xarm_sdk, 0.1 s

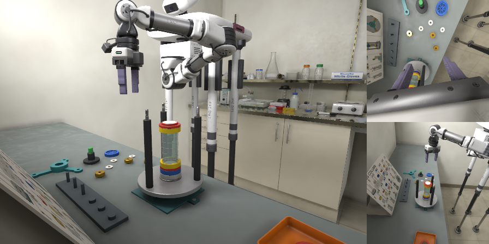R 651 174 265, 1 0 -100, -89 -45 -1, 72. Base. Camera 1073 735 302, -76 -62 -20, -63 78 0
arm.set_servo_cartesian([651.1, 173.9, 264.9, -179.4, 0.0, -63.2])
arm.set_gripper_position(557)
base.move(0.0, 0.0, 0.0)

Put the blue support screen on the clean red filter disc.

arm.set_servo_cartesian([641.9, 113.8, 247.7, -179.7, -0.3, -63.2])
